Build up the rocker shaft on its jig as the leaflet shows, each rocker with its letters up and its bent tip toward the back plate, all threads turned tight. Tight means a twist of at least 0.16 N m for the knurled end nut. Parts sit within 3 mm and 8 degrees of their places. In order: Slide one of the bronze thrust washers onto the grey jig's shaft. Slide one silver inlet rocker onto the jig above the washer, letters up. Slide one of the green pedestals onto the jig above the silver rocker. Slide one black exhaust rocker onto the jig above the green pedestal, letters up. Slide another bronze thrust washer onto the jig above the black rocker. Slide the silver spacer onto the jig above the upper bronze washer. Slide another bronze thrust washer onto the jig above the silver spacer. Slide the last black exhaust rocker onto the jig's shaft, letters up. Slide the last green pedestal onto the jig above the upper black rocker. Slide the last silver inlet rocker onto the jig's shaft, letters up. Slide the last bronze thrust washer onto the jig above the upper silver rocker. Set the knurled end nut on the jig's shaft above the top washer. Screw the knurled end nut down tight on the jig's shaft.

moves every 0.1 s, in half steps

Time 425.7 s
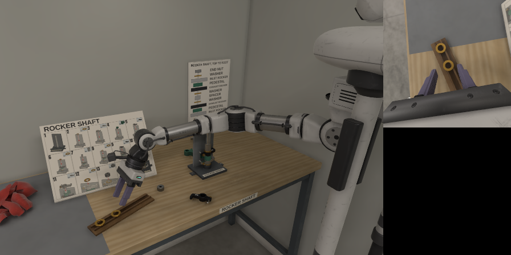C523 R438653440461587470440501580047e545594490

hold
hold
hold
hold
R492516497
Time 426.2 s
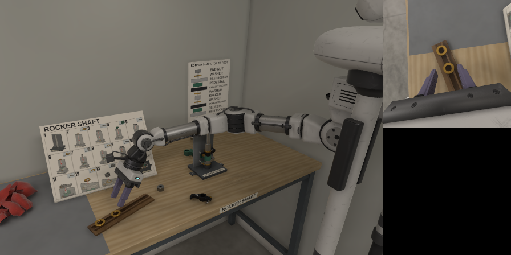C523 R437653440461587469438500579047e544594489

R486534492
R488542490
R492540495
R497536497
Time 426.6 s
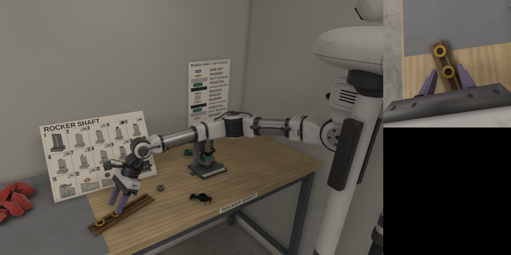C523 R434660438461587469438500579047e542598485

R498528501
R500518500
R500508500
hold
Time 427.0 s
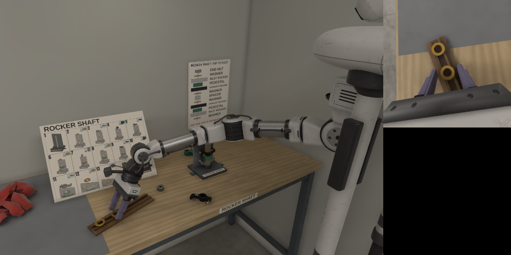C523 R434666438461587469438500579047e542601485

R500500500500500500478
hold
hold
hold
hold
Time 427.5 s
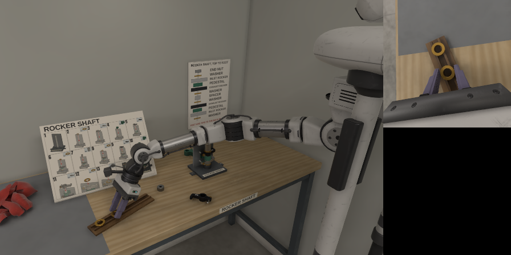C523 R434666438461587469438500579033e542601485

hold
hold
hold
R503474503
R507448508499502498500
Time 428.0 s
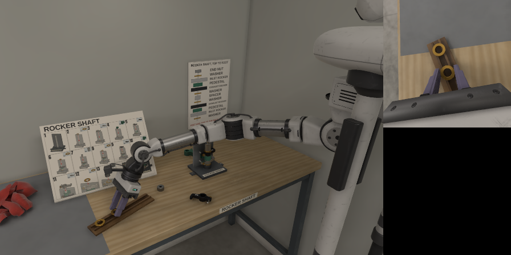C523 R434664438461587469438500579032e542600485

R523436521500510496500
R541438536502520493500
R565442559502532489500
R582444574501542485500
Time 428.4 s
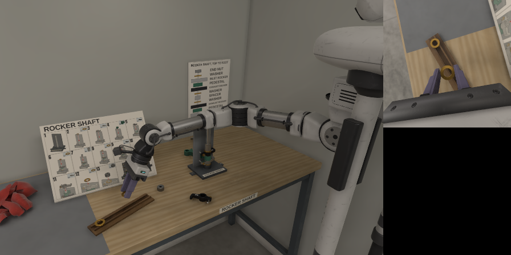C523 R445649448461589478454502589032e549590495

R591446581501548485500
R592448583503550486500
R592446583504550488500
R592446585505552490500
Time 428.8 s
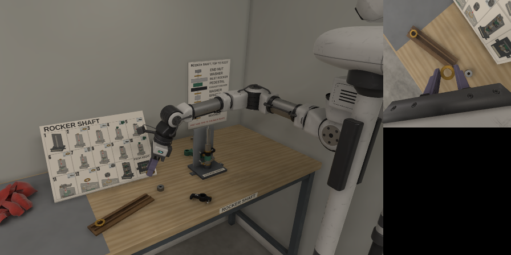C523 R465637466463593494490503599032e564577509

R592446585503552492500
R592444583504552494500
R592444583506552498500
R592444583506552500500
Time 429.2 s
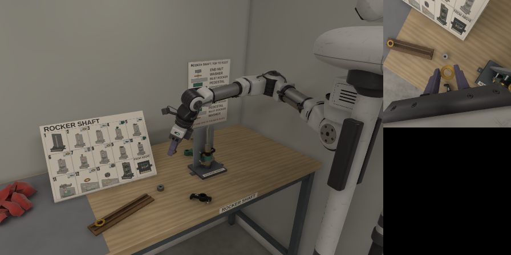C523 R484625484466593511529499596032e582565517

R592444583505552502500
R592444585506552504500
R595450586507552506500e600466509
R595458586507550508500e600470503
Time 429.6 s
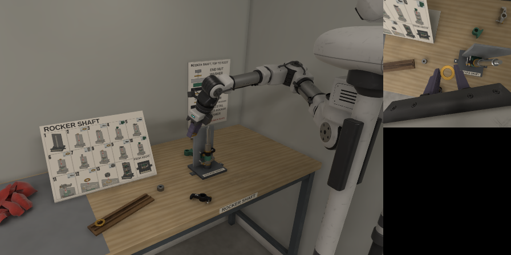C523 R502615500469592526559497581032e603555519

R593472586508548510500e600476498
R588486580507546512500
R569496562506534510500
R546500542505522507500
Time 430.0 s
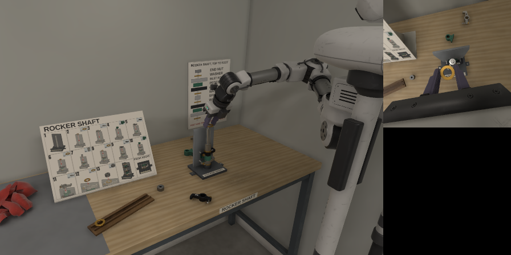C523 R521611517472587541582500557032e622552519

R521502522503512503500
R507502506
hold
hold
R489502515
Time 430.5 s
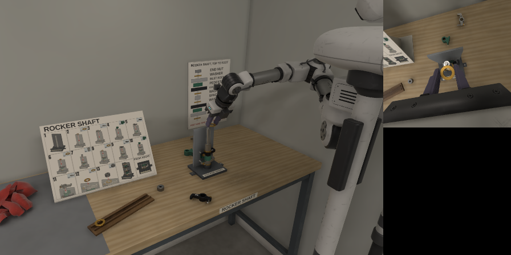C523 R523611519473586542584500554032e625552518

R480506531
R482518526
R491526514
R498526505
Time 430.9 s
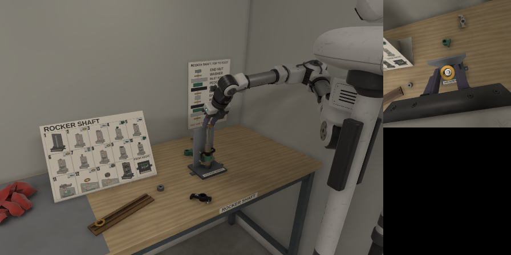C523 R520615523473587542584500554032e623554520

R498520501
R499518498
R500520500
R500536500
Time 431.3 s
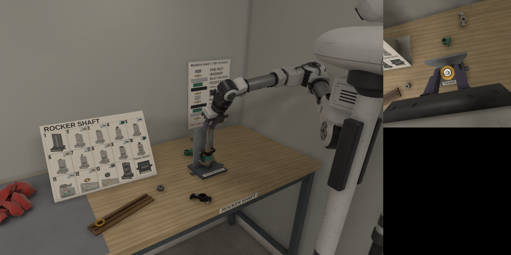C523 R520619523473586542584500554032e622556520

R498554501
R498564501
R498560501
R498548501
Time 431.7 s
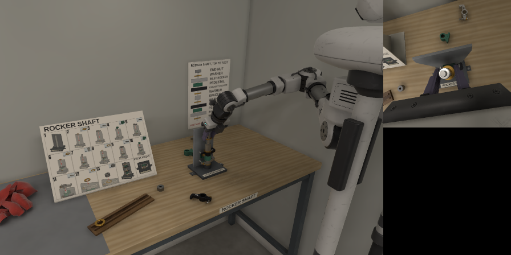C523 R520630523473586543584500554032e621562522

R498532501
R498514501
hold
hold
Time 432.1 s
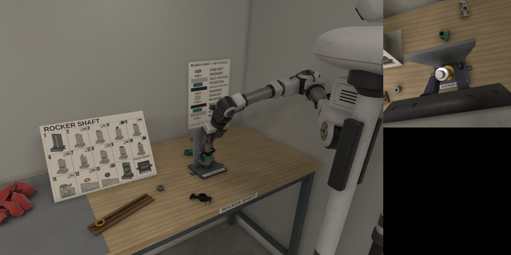C523 R519635523473586543584500554032e620564523

R498502501497500499512
R498500501
R498498501
hold
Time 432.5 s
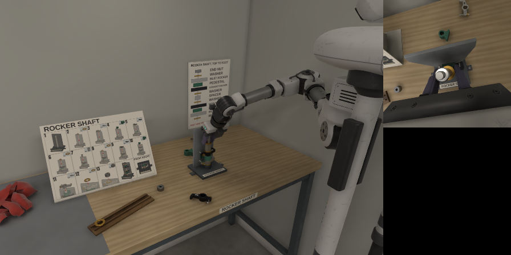C523 R519635523473587542584500554034e620564522

hold
hold
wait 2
R513494482
R526488462
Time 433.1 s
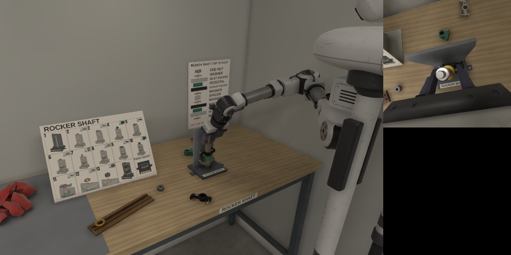C523 R520634522473587542584500554044e621564522

R536480443
R543476432
R548478424
R548480424
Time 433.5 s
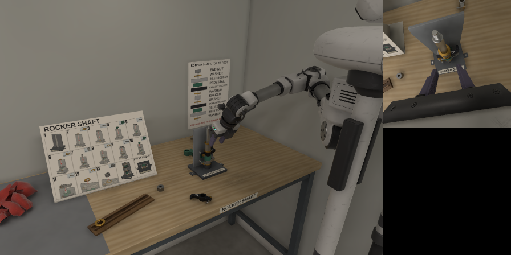C523 R529629508473587542584500554044e625560521

R538484438
R528490457
R513496478
hold
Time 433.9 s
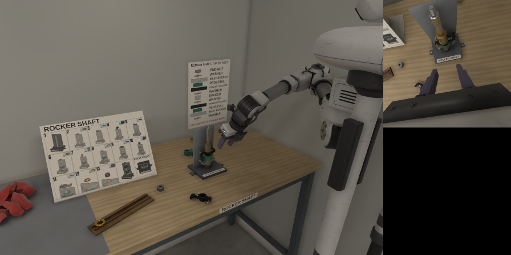C523 R535627499473587542584500554044e627557520

R500500500
hold
B501500500
B510500500
B524500500
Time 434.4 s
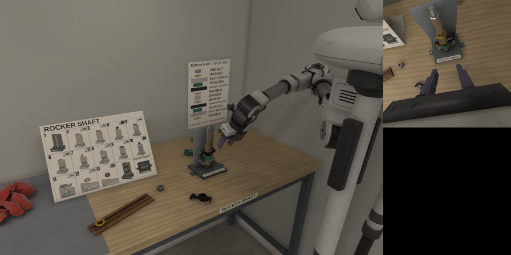C523 R535627499473587542584500554044e626557521

B537500500
B542500500
B536500500
B520500500
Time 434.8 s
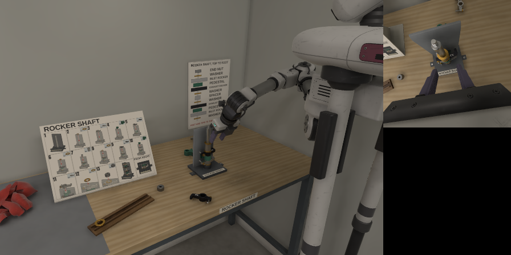C523 R527627514473587542584500554044e619557536

hold
hold
hold
hold
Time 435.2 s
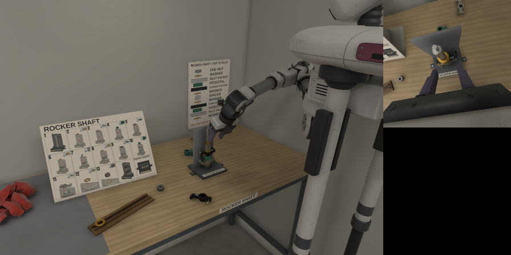C523 R527627515473587542584500554044e618557537

hold
hold
R499500498499498498540
R495508487499484492540
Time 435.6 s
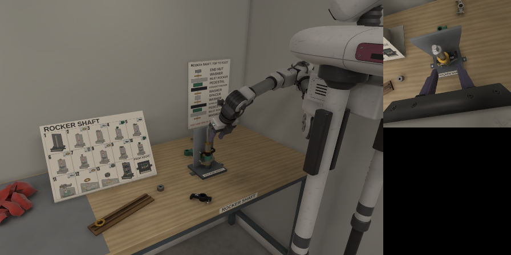C523 R527627515474587541584500554044e618557537

R490518474500470483540
R488524464500458478540
R486526458498450477540
R485526456497446475540
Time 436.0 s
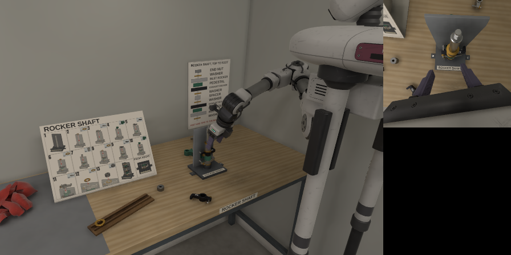C523 R525631508475591533564489576069e612557537

R485526456498446477526
R485526456497446480500
R485526456495446481500
R485528456495444482500
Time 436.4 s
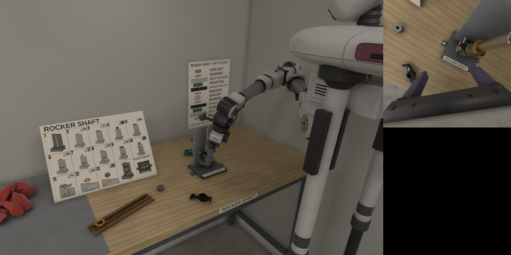C523 R522637498479595522526484595095e604558538

R485526456494444485500
R485526456494444485500
R485526456493444488500
R485526456492444490500
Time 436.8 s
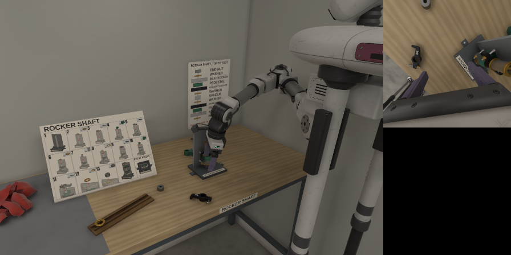C523 R519642490483598512488486598095e596562538

R485526456493442492500
R485526456493442494500
R485526456492442495500
R485524456490442497500
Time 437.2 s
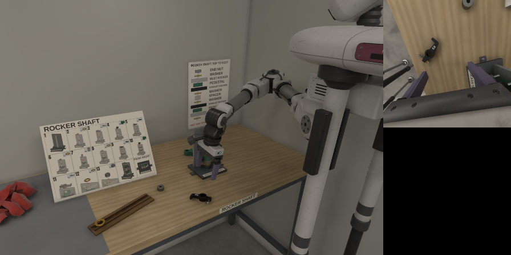C523 R516649479487599498443495582095e589568538

R485524456491442499500
R485526456492444501500
R486524458490446502500
R488520464490452502500
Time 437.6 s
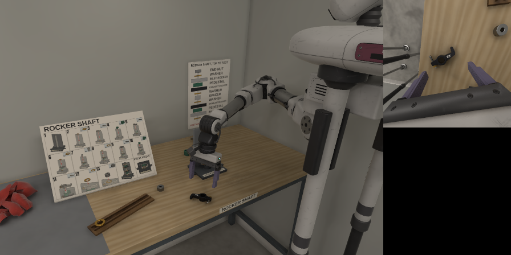C523 R513654471490599487417499555095e583574538

R492516473493464503500
R496508484496480501500
R499502496498494501500
hold
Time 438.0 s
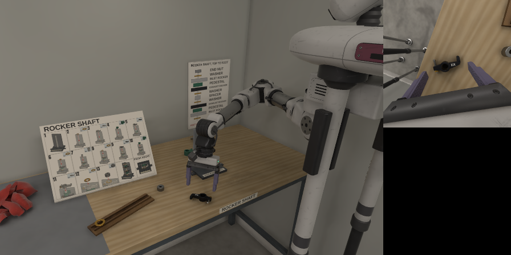C523 R511656466493598481406500535095e580577537

R500500500
R499502498
R500518496500502500500
R502534493500506500500
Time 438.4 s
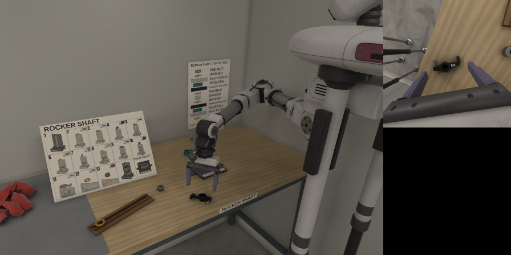C523 R511658466493598481407500536095e580578537

R500540494
R500538496500504500500
R501532497
R501526497
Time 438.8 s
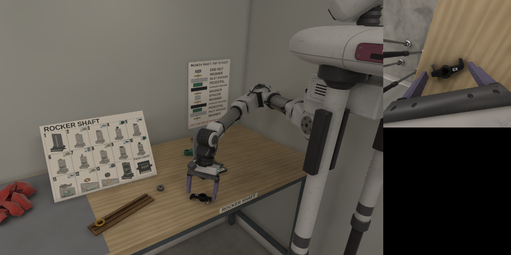C523 R512666465492598481408500539095e578583537

R500518500
hold
R500502500
R500500500500500500478
hold
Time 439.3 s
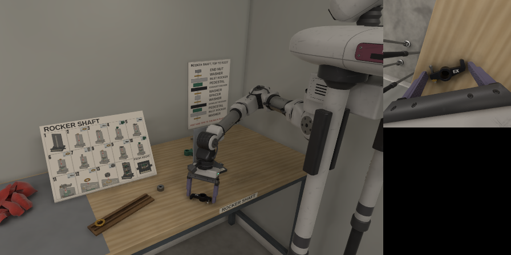C523 R512668464492598481408500539095e578584537

hold
hold
hold
hold
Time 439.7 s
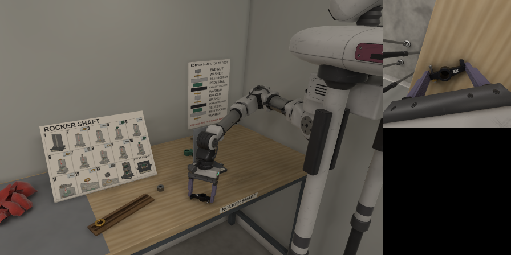C523 R512668464492598481408500539081e578584537

hold
hold
R501474502
R502448506500504500500
R504430516501518497500
